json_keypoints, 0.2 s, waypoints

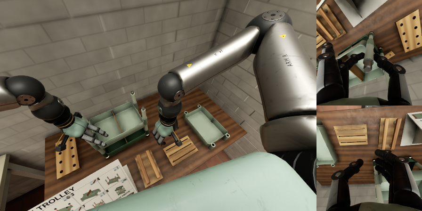R 347 -122 291, 1 0 -100, -24 97 0, 28, tips 0 -24 145, 23 22 146, 0 22 147, -23 22 147. L 433 224 300, -1 -5 -100, 38 92 -6, 18, tips 0 18 143, 23 -89 140, 0 -17 147, -23 -78 145. Base. Camera 127 -21 830, 59 -17 -79, -28 -96 0
{"right": {"points": [345.5, -121.9, 410.8, 352.4, -144.8, 290.8, 340.8, -98.3, 290.9], "thumb": [0.0, -23.7, 144.7], "index": [23.0, 22.0, 146.5], "middle": [0.0, 22.0, 146.5], "ring": [-23.0, 21.6, 146.9]}, "left": {"points": [434.8, 230.6, 419.6, 440.3, 241.7, 298.7, 426.0, 206.5, 300.9], "thumb": [0.0, 18.3, 143.4], "index": [23.0, -88.8, 140.1], "middle": [0.0, -17.5, 146.6], "ring": [-23.0, -77.6, 144.9]}, "base": [0.0, 0.0, 0.000]}

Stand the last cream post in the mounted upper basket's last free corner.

{"right": {"points": [345.6, -122.0, 411.0, 352.6, -145.2, 290.9, 340.8, -98.1, 291.0], "thumb": [0.0, -24.4, 144.6], "index": [23.0, 21.7, 146.4], "middle": [0.0, 22.1, 146.5], "ring": [-23.0, 21.1, 146.9]}, "left": {"points": [434.9, 230.5, 419.4, 440.8, 242.7, 298.5, 425.5, 205.1, 300.8], "thumb": [0.0, 20.3, 143.4], "index": [23.0, -89.1, 140.3], "middle": [0.0, -19.7, 146.5], "ring": [-23.0, -77.5, 144.9]}, "base": [0.1, -0.1, 0.000]}
